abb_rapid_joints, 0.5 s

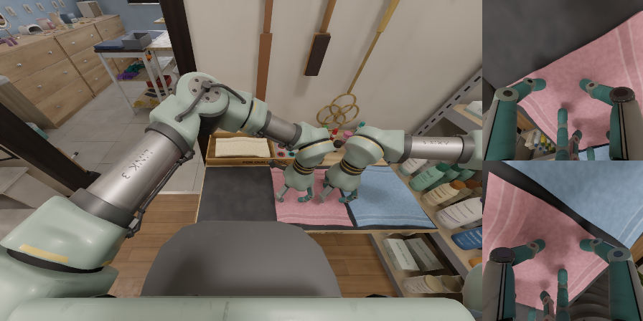R joints 105 61 -123 123 -119 84 37, 388 -318 30, -2 -2 -100, -100 0 2, 61, tips 0 -39 146, 33 19 147, -33 19 147. L joints 100 -18 -115 81 -96 77 72, 390 -176 31, -1 2 -100, 100 1 -1, 60, tips 0 38 147, 33 -19 147, -33 -19 147. Torso joints 269. Base. Head 0 49. Camera 104 -3 541, 66 0 -75, 0 -100 0
T_ROB_R: MoveAbsJ [104.8,60.9,-122.9,123.4,-119.4,84.3,36.7], vmax, fine, tool0;
T_ROB_R: g_MoveTo 61.4;
T_ROB_R: Set_thumb [0.0,-38.9,146.5];
T_ROB_R: Set_index [33.3,19.3,146.6];
T_ROB_R: Set_middle [-33.5,19.4,146.9];
T_ROB_L: MoveAbsJ [100.3,-18.1,-114.7,81.1,-95.8,77.4,72.1], vmax, fine, tool0;
T_ROB_L: g_MoveTo 60.1;
T_ROB_L: Set_thumb [0.0,38.4,146.6];
T_ROB_L: Set_index [33.0,-18.9,146.9];
T_ROB_L: Set_middle [-32.7,-19.0,146.7];
Set_torso [268.6];
Set_base [0.0,0.0,0.0];
Set_head [0.0,48.6];

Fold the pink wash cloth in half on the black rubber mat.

T_ROB_R: MoveAbsJ [105.6,58.9,-124.0,121.7,-119.6,87.1,35.5], vmax, fine, tool0;
T_ROB_R: g_MoveTo 82.2;
T_ROB_R: Set_thumb [0.0,-48.8,146.4];
T_ROB_R: Set_index [42.7,24.3,146.6];
T_ROB_R: Set_middle [-42.9,24.5,146.9];
T_ROB_L: MoveAbsJ [100.6,-19.1,-115.4,78.3,-93.6,81.0,67.7], vmax, fine, tool0;
T_ROB_L: g_MoveTo 82.2;
T_ROB_L: Set_thumb [0.0,49.0,146.7];
T_ROB_L: Set_index [42.6,-24.5,146.9];
T_ROB_L: Set_middle [-42.4,-24.5,146.7];
